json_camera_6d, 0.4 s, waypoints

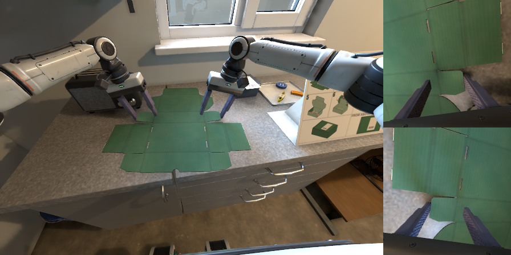R 88 -62 576, -24 67 70, -97 -15 -19, 81. L -199 -56 571, 24 66 71, -97 18 16, 80. Base. Head -5 47. Camera 408, 0 -68 -73
{"right": {"position": [0.088, -0.062, 0.576], "rotation": [0.021, 0.730, -0.683, -0.970, -0.151, -0.190], "gripper": 0.081}, "left": {"position": [-0.199, -0.056, 0.571], "rotation": [0.020, 0.730, -0.683, -0.970, 0.179, 0.162], "gripper": 0.080}, "base": [0.000, 0.000, 0.000], "head": [-0.082, 0.820]}

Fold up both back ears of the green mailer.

{"right": {"position": [0.068, -0.086, 0.551], "rotation": [0.019, 0.729, -0.684, -0.856, -0.342, -0.388], "gripper": 0.080}, "left": {"position": [-0.179, -0.080, 0.546], "rotation": [0.021, 0.726, -0.687, -0.857, 0.367, 0.362], "gripper": 0.080}, "base": [0.000, 0.000, 0.000], "head": [-0.082, 0.819]}
